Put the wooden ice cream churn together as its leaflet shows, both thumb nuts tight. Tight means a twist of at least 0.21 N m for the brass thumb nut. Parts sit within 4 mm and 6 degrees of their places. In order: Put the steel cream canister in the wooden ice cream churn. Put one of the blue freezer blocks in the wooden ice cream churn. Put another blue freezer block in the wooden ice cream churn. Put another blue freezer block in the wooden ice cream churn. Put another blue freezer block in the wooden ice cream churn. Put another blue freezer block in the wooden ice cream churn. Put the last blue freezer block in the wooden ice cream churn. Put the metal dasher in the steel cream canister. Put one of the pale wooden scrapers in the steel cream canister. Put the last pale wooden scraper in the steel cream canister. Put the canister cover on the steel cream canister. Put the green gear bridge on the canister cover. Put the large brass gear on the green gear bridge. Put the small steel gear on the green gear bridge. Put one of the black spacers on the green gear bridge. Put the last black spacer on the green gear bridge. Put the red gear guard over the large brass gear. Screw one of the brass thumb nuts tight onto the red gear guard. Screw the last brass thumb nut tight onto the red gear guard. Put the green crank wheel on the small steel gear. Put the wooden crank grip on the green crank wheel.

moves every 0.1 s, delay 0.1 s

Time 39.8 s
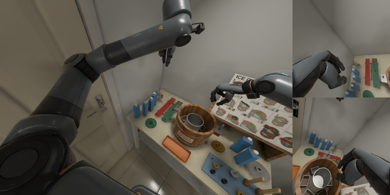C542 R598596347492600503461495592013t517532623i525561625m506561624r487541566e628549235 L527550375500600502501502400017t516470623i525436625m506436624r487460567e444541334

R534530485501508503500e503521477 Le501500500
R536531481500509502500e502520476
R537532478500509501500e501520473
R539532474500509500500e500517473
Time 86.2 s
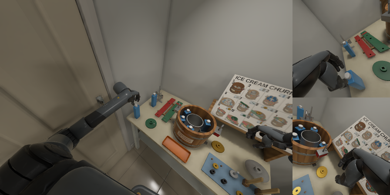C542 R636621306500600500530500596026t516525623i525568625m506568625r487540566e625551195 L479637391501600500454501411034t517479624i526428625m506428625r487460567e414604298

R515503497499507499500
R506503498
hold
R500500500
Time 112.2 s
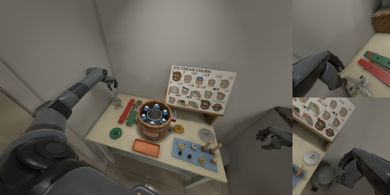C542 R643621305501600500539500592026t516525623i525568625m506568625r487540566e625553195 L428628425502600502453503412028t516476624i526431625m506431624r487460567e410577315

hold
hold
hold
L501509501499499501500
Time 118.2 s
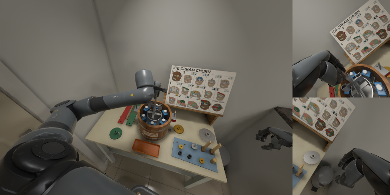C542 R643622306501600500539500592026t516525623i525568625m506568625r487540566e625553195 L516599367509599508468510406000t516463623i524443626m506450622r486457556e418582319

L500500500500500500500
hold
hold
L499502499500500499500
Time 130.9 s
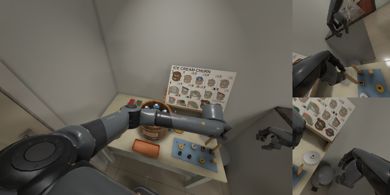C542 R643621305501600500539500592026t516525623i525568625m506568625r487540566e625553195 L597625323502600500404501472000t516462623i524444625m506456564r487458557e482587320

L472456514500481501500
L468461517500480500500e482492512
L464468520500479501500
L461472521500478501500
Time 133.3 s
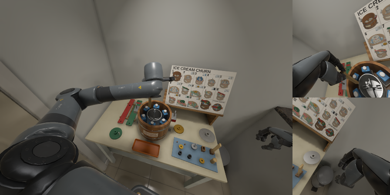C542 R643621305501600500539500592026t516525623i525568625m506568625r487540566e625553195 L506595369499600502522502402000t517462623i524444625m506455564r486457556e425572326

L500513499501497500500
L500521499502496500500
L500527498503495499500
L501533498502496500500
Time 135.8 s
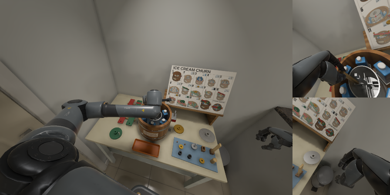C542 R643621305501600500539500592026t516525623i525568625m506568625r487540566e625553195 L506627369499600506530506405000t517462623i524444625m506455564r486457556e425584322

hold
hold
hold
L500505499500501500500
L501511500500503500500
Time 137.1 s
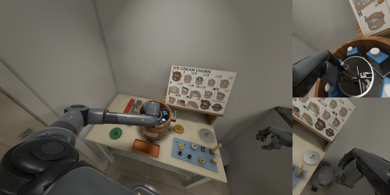C542 R643621305501600500539500592026t516525623i525568625m506568625r487540566e625553195 L507646369499600506524506403000t517462623i524444625m506455564r486457556e425589318

L500505499
hold
L500501500
hold
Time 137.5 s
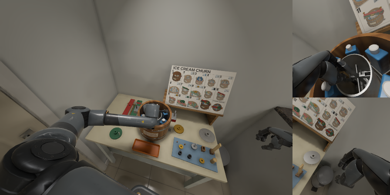C542 R643621306501600500539500592026t516525623i525568625m506568625r487540566e625553195 L507648369499600506524506403000t517462623i524444625m506455564r486457556e425590318

hold
Rt500496501i500506501m500496498
Rt500485503i502518503m500484486
Rt500472501i502528501m500476468
Rt501468498i503528499m500480457 Lt504490497
Rt501475496i502521496m500493469
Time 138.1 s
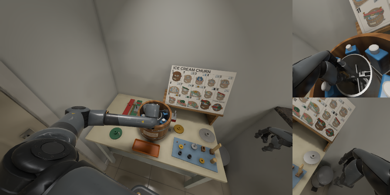C542 R643621306501600500539500592046t516507626i527590627m506548602r487540566e625553195 L507648369499600506524506403000t517462623i524444625m506455564r486457556e425590318

Rm500499485
Rm500499494
Rm500499495
Rm500500496
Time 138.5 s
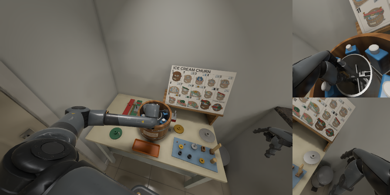C542 R643621306501600500539500592070t517488622i529605623m506543578r487540566e625553195 L507648369499600506524506403000t517462623i524444625m506455564r486457556e425590318

hold
Rt500506502i500495502 Lt503491497i499511496
Ri500494502 Lt501496499i499504498
Lt500501500i500499500
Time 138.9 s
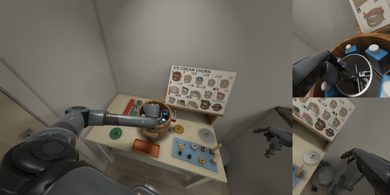C542 R643621306501600500539500592066t517491623i529602625m506544575r487540566e625553195 L507648369499600506524506403000t517462624i524444625m506455564r486457556e425590318

Lt500501500i500499500
Lt500502500i500499500
Lt500502500i500498500
Lt500504500i500496500
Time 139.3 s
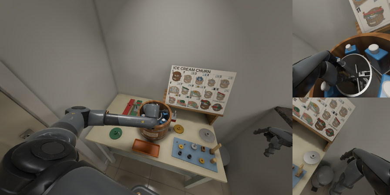C542 R643621305501600500539500592062t517493624i528600625m506544575r487540566e625553195 L507648369499600506524506403000t516465624i524442625m506455564r486457556e425590318

hold
Li500498500m500501503r500501503
hold
Rt500501500i500499500
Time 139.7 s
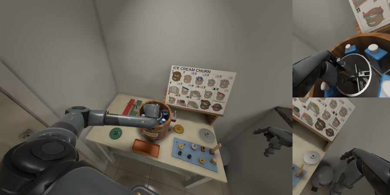C542 R643621306501600500539500592062t517493624i528600625m506544575r487540566e625553195 L507648369499600506524506403003t516468624i525440625m506456566r487458558e425590318

R495500502500496500500t499507500i499494500 L499494501i500498500
R489500503500491500500t499511500i499489500 L499485501
R485499505500486500500t500511500i499490500 L500474500e497489505
R481500506500483500500t500509499i499491499 L500466500m500500502r500501502e496485507
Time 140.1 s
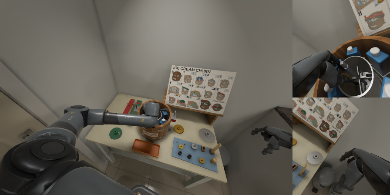C542 R639622307501600500527500596047t517503624i527590625m506544575r487540566e625552196 L507642369500600506524506403004t516468624i525438625m506456566r487458559e424588319

R477501508500478500500t500510500i499491500 L498464505500503500500i500501500m500500505r500501504
R473504509500474500500t500511500i499490500 L495467511499506500500m500500506r500501505
R472506510500472500500t500511500i499488500 L489472523499510501500m500500505r500501505
R473509509500472500500t500509500i499488500 L483477535499513501500m500500504
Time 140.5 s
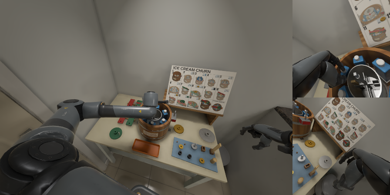C542 R628623310501600500489500599029t517515624i526578625m506544575r487540566e626556199 L504627375500600505515505401004t516468624i525439625m506456572r487459564e420580321

R476512508500473501500t500507500i499487500 L477482542499514500500
R479515507499474501500t500507500i500494500 L472486543499515500500r500500501
R481519507500475500500i500497500 L465490539499516500500e476474491
R484524505500477500500t500504499i499493498m500500499 L459494533499515499500
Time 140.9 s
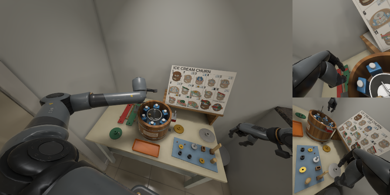C542 R618630314500600500451500587016t517523624i525567625m506544575r487540566e627567206 L492621392500600503492503400004t516468624i525439625m506456575r487460566e411569319

R488527503500479500500t500501500i500497500m500501500 L453496526499515499500
R492528502500481500500t500501500i500499500m500500501 L449498519499514500500
R496525501500486500500t500509498i499493498m500500499r500500499 L451499513499512500500
R499519500500492500500t500501500i500501500m500499500r500500501 L457500508499511499500
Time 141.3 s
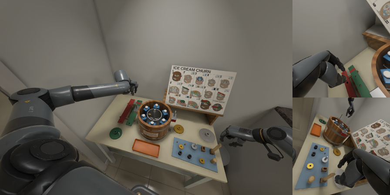C542 R614642315499600500429499570011t517526623i525563625m506544575r487540566e625577213 L471620401501600501471502404004t516468624i525439625m506456575r487460566e401559311

R500510500t500503499i500498499r500500501 L469501504500508499500
R500503500t500498501i501505501m500500501r500500501 L481503502500504500500
L491503500
hold
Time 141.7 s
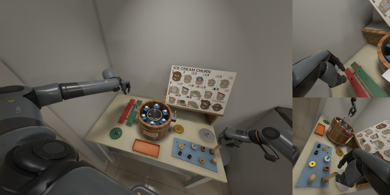C542 R614644315499600500427499568010t517528623i525564624m506544575r487540567e625578215 L462621402502600501463501407004t516468624i525439625m506456575r487460566e398556308

L500500500
hold
R500501500
R499508500500498500500
R498516501500496499500
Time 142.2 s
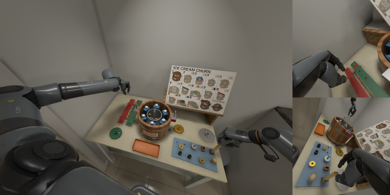C542 R614646315499600500426500568010t517528624i525565625m506544575r487540567e624579215 L461621402501600501463501407004t516468624i525439625m506456575r487460566e398556308

R498519501
R499517500t500502500
R500510499t500506500i500496500
hold
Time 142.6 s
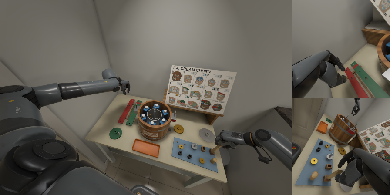C542 R613653315500600500425500566008t517529624i525564625m506544575r487540567e623582216 L461621402501600501463501407004t516468624i525439625m506456575r487460566e398555308

R500500500t500505500
R500500500t500504500i500496500
Rt500504500i500496500
Rt500504500i500496500
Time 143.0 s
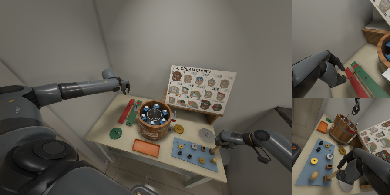C542 R613653315500600500425500566000t517535624i525559625m506544575r487540567e623582216 L461621402501600501463501407004t516468624i525439625m506456575r487460566e398556308

Rt500505500i500496500
Rt500503500
Rt501503499i500497499m500500499r500500499
Rt501507497i499493497m500500497r500500497
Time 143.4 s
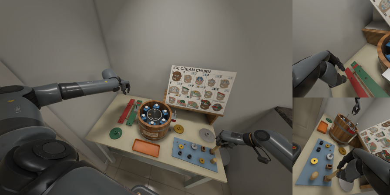C542 R613653315500600500425500566000t517537624i524557625m506544575r487540567e623582217 L461621402501600501463501407004t516468624i525439625m506456575r487460566e398556308

Rt501510496i499490496
Rm500500497r500500497
Rt502510497m500500497r500500497
Ri499490496m500500497r500500497
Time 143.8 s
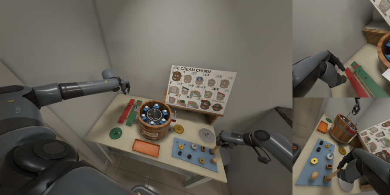C542 R613653315500600500425500566000t516539623i524556625m506544571r487540563e623582216 L461621402501600501463501407004t516468624i525439625m506456575r487460566e398556308

R500494500m500500497r500500497
R500488500m500500497r500500497
R500484500
R500482500m500500497r500501497
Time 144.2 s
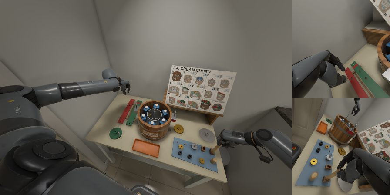C542 R613647315500600500425500566000t516538623i524556624m506544567r487540559e624581216 L461621402501600501463501407004t516468624i525439625m506456575r487460566e398556308

R499477500500501500500
R498471501500504501500m500500497
R494460502500508501500m500501498r500501499e506478491
R488451502500511500500
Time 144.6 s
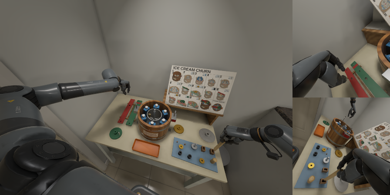C542 R612635315500600500429500571000t516538623i524556624m506544565r487542557e626574213 L461621402501600501463501407004t516468624i525439625m506456575r487460566e398556308

R480448505500515500500
R472451507500517500500
R465456509500519500500
R460462511500520501500
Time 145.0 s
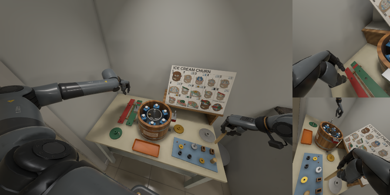C542 R600614318501600500450501586000t516538623i524556624m506545564r487542557e628563211 L461621402501600501463501407004t516468624i525439625m506456575r487460566e398556308

R456469514501520501500
R453474515500520500500
R451478517500521501500
R451482520501521501500
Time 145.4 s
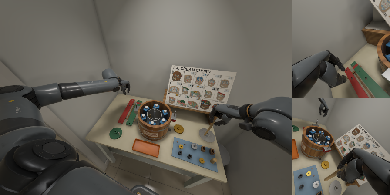C542 R580601325501600500478500598000t516538623i524556624m506545564r487542557e628567222 L461621402501600501463501407004t516468624i525439625m506456575r487460566e398556308

R451485523501521500500
R451488525500520500500
R451491528500520500500
R452493531500520500500
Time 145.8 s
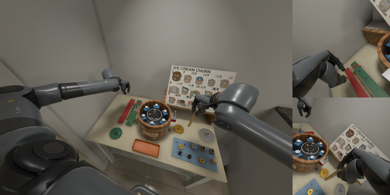C542 R558596336501600500510500600000t516538623i524556624m506545564r487542557e619574250 L461621402501600501463501407004t516468624i525439625m506456575r487460566e398556308

R454494533500519500500
R455496535501519500500
R456498536501519500500
R458499537500518500500t504510497m500500499r500501499e449488544
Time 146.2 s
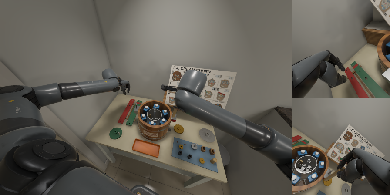C542 R538594351501600500539499592000t516538623i524556624m506545564r487542557e598573276 L461621402501600501463501407004t516468624i525439625m506456575r487460566e398556308

R463500534500516500500e452485535
R470501529501514500500
R481503520501509501500
R491505510501504501500
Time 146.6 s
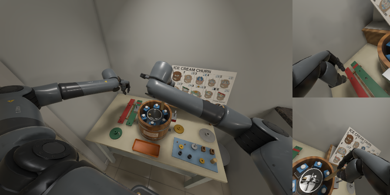C542 R525594363502600500557499582000t517538623i524556624m506545563r486543556e580568288 L462621402501600501463501407004t516468624i525439625m506456575r487460566e398555308

R498505504501502501500
hold
hold
hold
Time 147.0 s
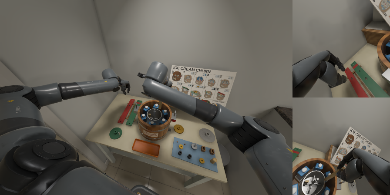C542 R524596365501600501558499581000t517538623i524556624m506545563r486543556e578569288 L461621402501600501463501407004t516468624i525439625m506456575r487460566e398555308

hold
hold
hold
R501500500
hold
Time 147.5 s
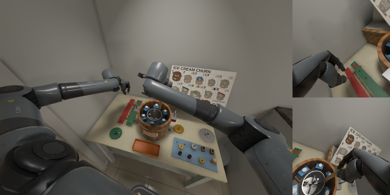C542 R524596365501600501558499581000t517538623i524556624m506545563r486543556e578569288 L461621402501600501463501407004t516468624i525439625m506456575r487460566e398555308

hold
R501506500500501499500
R501514500500503499500
R501522499501504499500
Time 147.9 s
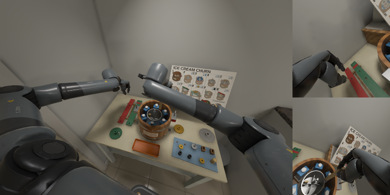C542 R524599365502600501560498580000t517538623i524556624m506545563r486543556e578570288 L461621402501600501463501407004t516468624i525439625m506456575r487460566e398555308

R501529499501504499500
R501534499
R499535500501501500500
R499534500e499511496
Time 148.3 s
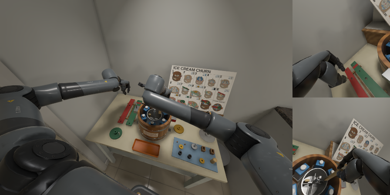C542 R524613365503600502563497578000t517538623i524556624m506545563r486543556e577576286 L461621402501600501463501407004t516468624i525439625m506456575r487460566e398555308

R499530499
R499522499500500500500
R499514499
R500506499
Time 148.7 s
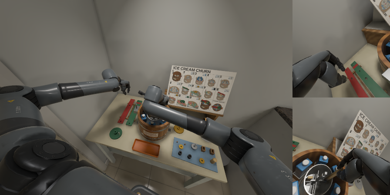C542 R524623364503600502563497578000t517538623i524556624m506545563r486543556e576580285 L461621402501600501463501407004t516468624i525439625m506456575r487460566e398556308

hold
R501500500
hold
R500500500
R500500500
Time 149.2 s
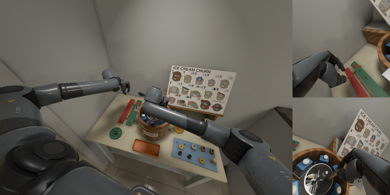C542 R524624364503600502563497578000t517538623i524556624m506545563r486543556e577580285 L461621402501600501463501407004t516468624i525439625m506456575r487460566e398556308

R501501501500499500500
R501503501
R502504500
R502505500
R502505500
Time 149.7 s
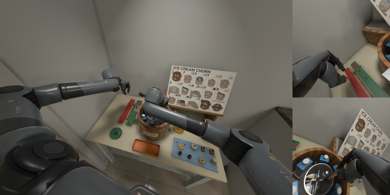C542 R525625365503600502562497578000t517538623i524556624m506545563r486543556e577581284 L461621402501600501463501407004t516468624i525439625m506456575r487460566e398556308

R501505500
R500506500
R499505499
hold
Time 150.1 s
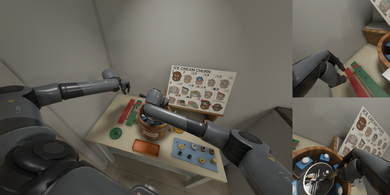C542 R525628365503600502562497578000t517538623i524556624m506545563r486543556e577582284 L461621402501600501463501407004t516468624i525439625m506456575r487460566e398556308

hold
R500499500
hold
R500503500500501500500
R500510499500504500500
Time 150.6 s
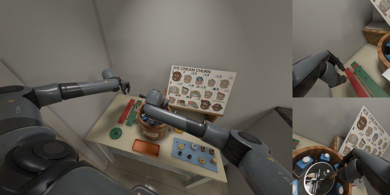C542 R525629365503600502563497578000t517538623i524556624m506545563r486543556e576582284 L461621402501600501463501407004t516468624i525439625m506456575r487460566e398556308

R500519498501505500500
R499527498501503500500
R499532499500502500500e494509497
R501533500e495508497
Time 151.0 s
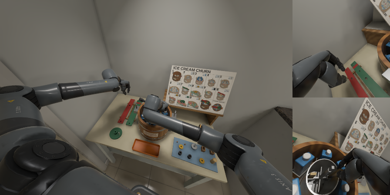C542 R525641364503600502567496574000t517538623i524556624m506545563r486543556e573586283 L461621402501600501463501407004t516468624i525439625m506456575r487460566e398556308

R500528499e496508497
R500519499
R500510500
R500504500
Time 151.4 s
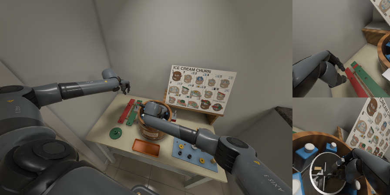C542 R525648364503600502567497574000t517538623i524556624m506545563r486543556e572588282 L461621402501600501463501407004t516468624i525439625m506456575r487460566e398555308

hold
hold
Rt502505498i500495498
Rt500499500i500499500
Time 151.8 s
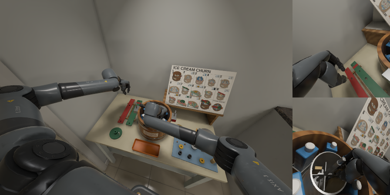C542 R524648364503600502567496574000t517538623i524556624m506545563r486543556e572589282 L461621402501600501463501407004t516468624i525439625m506456575r487460566e398555308

Ri500501500
Rt500498500i500502500
Rt500498500i500502500
Rt500498500i500502500
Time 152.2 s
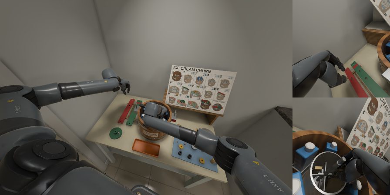C542 R524648364503600502567496574000t516536623i525558624m506545563r486543556e572589282 L461621402501600501463501407004t516468624i525439625m506456575r487460566e398555308

Ri500503500
hold
R501495500
R501487500
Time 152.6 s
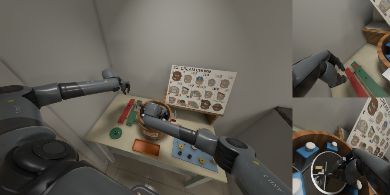C542 R524648364503600502567496574001t516535623i525560624m506545563r486543556e572588282 L461621402501600501463501407004t516468624i525439625m506456575r487460566e398555308

R501476500i500502500
R500466500t500498500i500501500m500499502r500499502
R504463503500497500500i500499500m500500506r500498506
R511468507499494500500m500500506r500497507e516484502
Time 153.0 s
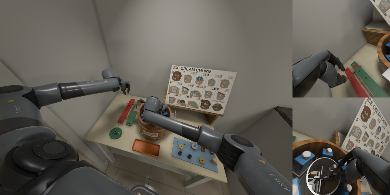C542 R525635365503600502566496575003t516533623i525561624m506544565r487542558e575585283 L461621402501600501463501407004t516468624i525439625m506456575r487460566e398555308

R524473515499491500500t501499500m500500506r500498507e522482500
R537478523499488501500m500500506r500499505e527483497
R547482526499486501500e530484493
R551486524500485500500i500501500m500500504r500500502e530486490
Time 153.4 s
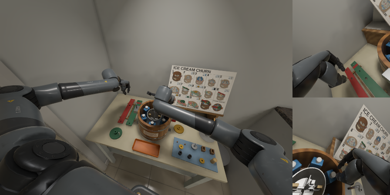C542 R540625373502600501552498586003t517533623i525560624m506544573r487540565e586577282 L461621402501600501463501407004t516468624i525439625m506456575r487460566e398555308

R553489517500485500500e531490486
R552492506500484501500e535492481
R550494493500484501500e539493473
R548496479500485501500e541494466
